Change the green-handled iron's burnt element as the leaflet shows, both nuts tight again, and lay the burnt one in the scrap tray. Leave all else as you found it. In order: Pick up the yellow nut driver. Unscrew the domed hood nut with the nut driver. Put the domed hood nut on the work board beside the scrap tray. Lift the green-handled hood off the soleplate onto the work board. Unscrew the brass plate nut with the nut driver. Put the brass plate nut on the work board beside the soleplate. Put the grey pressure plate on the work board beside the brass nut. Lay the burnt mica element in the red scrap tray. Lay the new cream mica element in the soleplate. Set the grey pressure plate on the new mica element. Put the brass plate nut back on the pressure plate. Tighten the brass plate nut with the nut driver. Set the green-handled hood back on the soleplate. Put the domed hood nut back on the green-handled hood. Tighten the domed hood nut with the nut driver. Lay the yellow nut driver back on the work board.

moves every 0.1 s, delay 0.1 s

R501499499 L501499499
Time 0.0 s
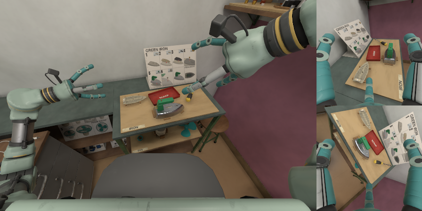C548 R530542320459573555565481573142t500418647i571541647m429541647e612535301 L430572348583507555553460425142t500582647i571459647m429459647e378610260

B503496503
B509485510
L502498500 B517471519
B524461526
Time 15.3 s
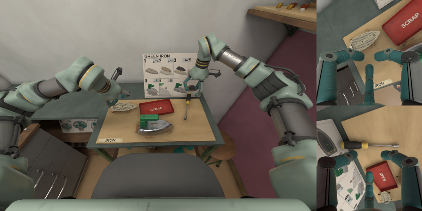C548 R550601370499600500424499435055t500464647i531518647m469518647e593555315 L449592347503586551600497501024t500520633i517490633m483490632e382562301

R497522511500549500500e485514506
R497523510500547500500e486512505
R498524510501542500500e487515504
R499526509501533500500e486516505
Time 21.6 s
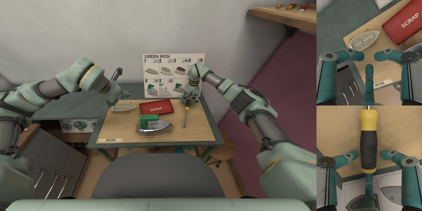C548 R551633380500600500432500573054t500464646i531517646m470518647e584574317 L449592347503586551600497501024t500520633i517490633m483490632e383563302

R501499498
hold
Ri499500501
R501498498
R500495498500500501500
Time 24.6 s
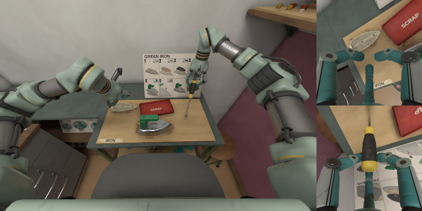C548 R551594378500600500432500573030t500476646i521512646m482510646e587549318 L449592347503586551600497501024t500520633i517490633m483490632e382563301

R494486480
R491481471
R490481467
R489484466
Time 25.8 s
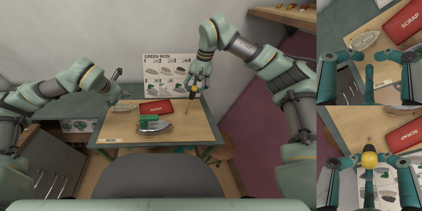C548 R543583353500600500432500573030t500476646i522512646m482510646e597546313 L449592347503586551600497501024t500520633i517490633m483490632e382563301

R500499499
hold
hold
hold
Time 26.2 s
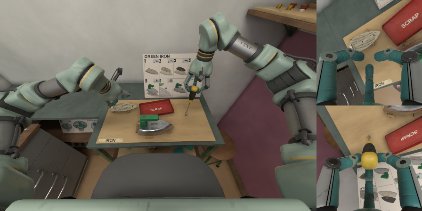C548 R542583352500600500432500573030t500476646i522512646m482510646e597546313 L449592347503586551600497501024t500520633i517490633m483490632e382563301

R500486498t500504499i495496498m502499499
R499475498500498500500t500506498i493495497m504498498
R494466494500489500500t500508497i490493496m507496496
R488468490500479500500t500508497m506497497
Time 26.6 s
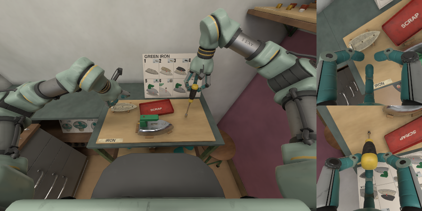C548 R542579352500600500431500573028t500476646i521512646m483509645e597543313 L449592347503586551600497501024t500520633i517490633m483490632e382563301

R483476486500469500500t500509497i491492496m505497498
R481486484500464500500i493491496m503499499
R480494483500462500500i493490496
R480496484500462500500i493489496
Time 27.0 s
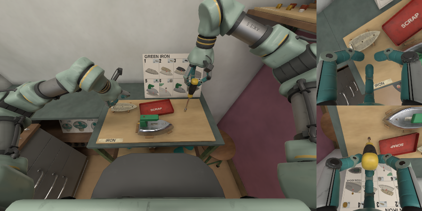C548 R537571348500600500411500545021t500478646i518514646m490506642e594534313 L449592347503586551600497501024t500520633i517490633m483490632e383563301

R480495484500462500500
R479495483500461500500
R479496483500461500500
R480496483500461500500
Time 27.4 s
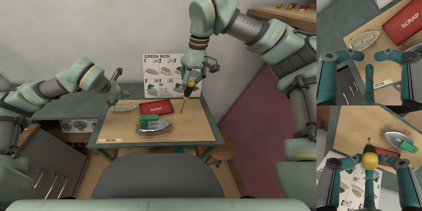C548 R529570343500600500400500497021t500478646i518513646m490506642e590531314 L449592347503586551600497501024t500520633i517490633m483490632e382563301

R480495483500462500500i493488495
R480495483499462500500
R480496484500462501500
R480496483500461501500
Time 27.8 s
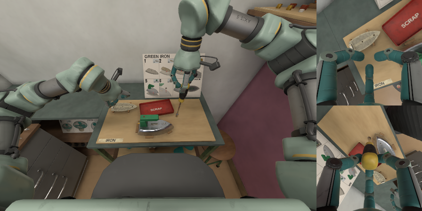C548 R521568337500600500413500450021t500478646i519513646m490506642e586528315 L449592347503586551600497501024t500520633i517490633m483490632e383563301

R480496483500461500500
R480495483500462500500
R480495484500463500500
R481495484500464500500
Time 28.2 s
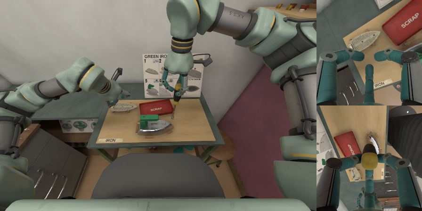C548 R514567331500600500448500414021t500477646i519512646m490506642e580524316 L449592347503586551600497501024t500520633i517490633m483490632e383563301

R485497487500471500500i494489496
R490497490500479500500
R495498494500488501500
R499498497
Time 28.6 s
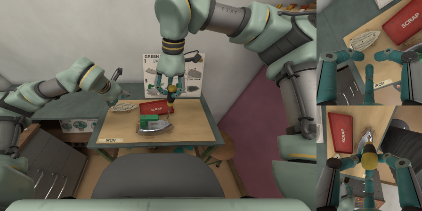C548 R508567327500600500484500401022t500477646i519512646m490506642e576521317 L449592347503586551600497501024t500520633i517490633m483490632e383563301

hold
hold
hold
R497504499
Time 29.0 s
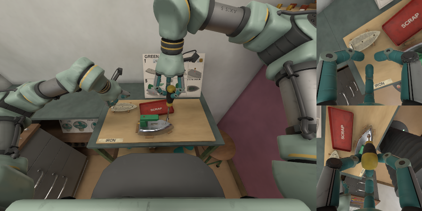C548 R507566327500600500489500401022t500477646i520512647m490506642e575521317 L449592347503586551600497501024t500520633i517490633m483490632e383563301

R493509499
R490512499
R491510500
R494506499
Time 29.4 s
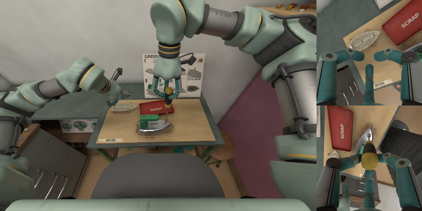C548 R505569327500600500489500401022t500477646i520512647m490506642e573523318 L449592347503586551600497501024t500520633i517490633m483490632e383563301

hold
hold
hold
hold
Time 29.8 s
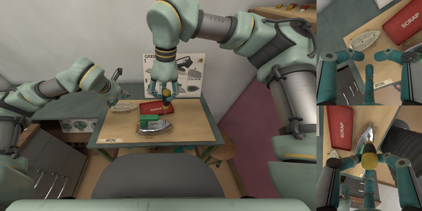C548 R503571327500600500489500401022t500477646i520512647m490506642e572525319 L449592347503586551600497501024t500520633i517490633m483490632e383563301

hold
R502499499
hold
R502499499
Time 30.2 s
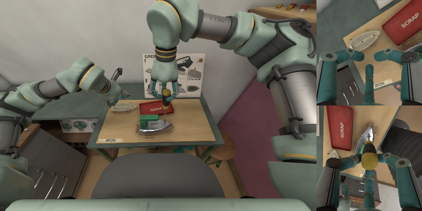C548 R503571327500600500489500401022t500477646i520512647m490506642e572525319 L449592347503586551600497501024t500520633i517490633m483490632e383563301

hold
hold
R502501499
R502503500
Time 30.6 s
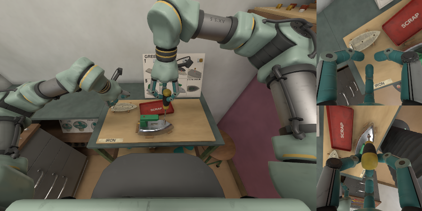C548 R503571327500600500489500401022t500477646i520512647m490506642e572525319 L449592347503586551600497501024t500520633i517490633m483490632e383563301

R502505500
R502504499500501500500
R501502499500508500500
R500500500500515500500
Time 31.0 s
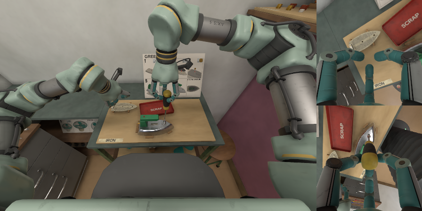C548 R504573327500600500489500401022t500477646i520512647m490506642e573526319 L449592347503586551600497501024t500520633i517490633m483490632e383563301

R500500501500520500500
R500500501500522500500
R500500501500522500500
R500500501501522500500
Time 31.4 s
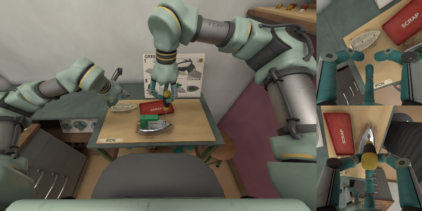C548 R504574328500600500467500406022t500477646i520512647m490506642e572527319 L449592347503586551600497501024t500520633i517490633m483490632e383563302

R500500501500521500500
R501499501500521500500
R501499501500522500500
R501499501501522500500
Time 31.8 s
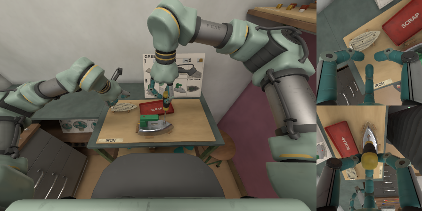C548 R503574329500600500442500418022t500477646i520512647m490506642e572529320 L449592347503586551600497501024t500520633i517490633m483490632e383563301

R501499501500522500500
R501499501500521500500
R502500502500522500500i487492494e497510503
R502500501501522500500t499506497i485494494
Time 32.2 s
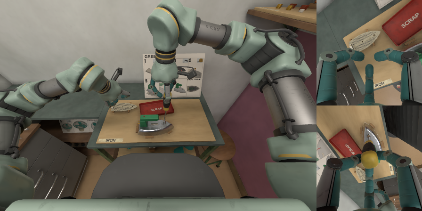C548 R503574330500600500422500438024t500479646i526509647m490506642e571530321 L449592347503586551600497501024t500520633i517490633m483490632e383563302

R502500501501522500500
R502500501500521500500t500504498i481496494
R502500500500517500500t500503499i480498494
R502499500500512500500
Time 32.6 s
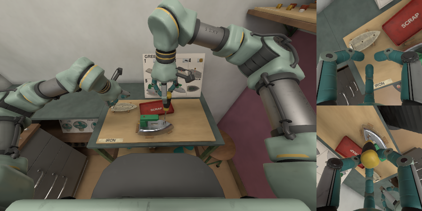C548 R504574331500600500408500461024t500481645i529508647m490506642e571533321 L449592347503586551600497501024t500520633i517490633m483490632e383563301

R501498498500497500500i478500494
Rt500501500i477501494
Ri476501493
R501499499
